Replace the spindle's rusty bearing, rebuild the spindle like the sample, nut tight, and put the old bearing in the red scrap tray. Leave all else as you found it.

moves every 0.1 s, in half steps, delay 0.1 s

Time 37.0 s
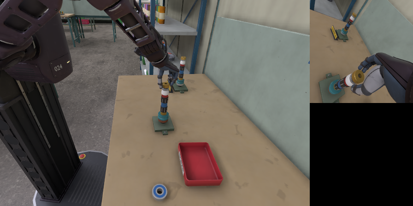C534 R511575391500600499579500561039t513513604i520565605m505565605r492534554l482533549e459491335

R501500501501574499500e515528489
R503498500501582499500e524540492
R500498503500598500500e533556508
R499498504500612500500t500505500i500495500m500495500e536556535
R497500503500620500500
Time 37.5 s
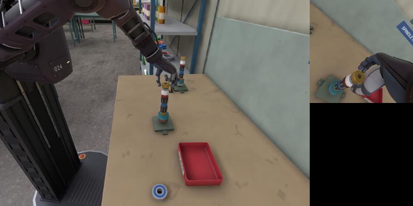C534 R511575391500600500600500493039t513513604i520565605m505565605r491534555l482533550e463497337

R499500501500620500500i500495500m500495500r500499500e516516595
R496502502497620500500t500504500i500495500m500495500e499496618
R497500503497606500500t500499500i500495500m500495500e485484621
R499498504499578499500i500495500m500495500e481486596
R500496503501540499500i500499500m500495500
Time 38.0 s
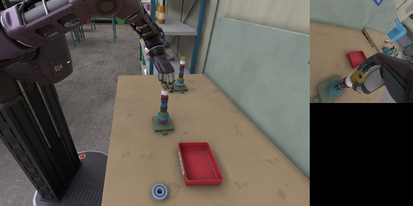C534 R511576391500600500550500413027t512518604i520557606m505557605r491533555l482533550e466500360

R497498500500498500500t500504499i500498499m500498499
R496500499499456501500t501511498i499495498m500495497r500501498l500500499e506498457
R496500502499416501500t501517497i499492498m500493497r500500497l501500498e515508409
R499498501500392500500t501514497
R499498501503382500500t500514497i499491498m500493498r500500498l501501498
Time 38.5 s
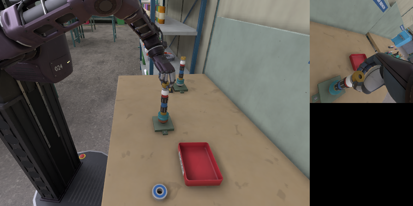C534 R511576391499600499572500431022t514521604i520556605m505556605r491534553l482533548e466500357

R496498502501380501500r500500498l501500498e498522377
R497498500500380500500t499514496r500500498e499550367
R499498499501382499500m500492497r500500498l500500498
R497498500500386500500
R497498500500392500500t498513496m500493497r500500498l500500498
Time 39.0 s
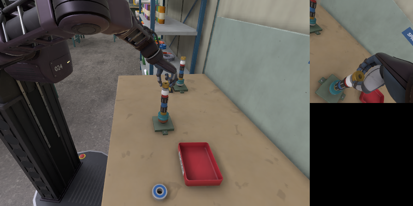C534 R511575391500600500597500526022t515521604i520556605m505556605r492534551l482533546e465506329

R499498499500402500500
R500498500501412501500
R500498500500416500500t497512497r500501498l500501499
R500498500500412500500
R500498500501406501500
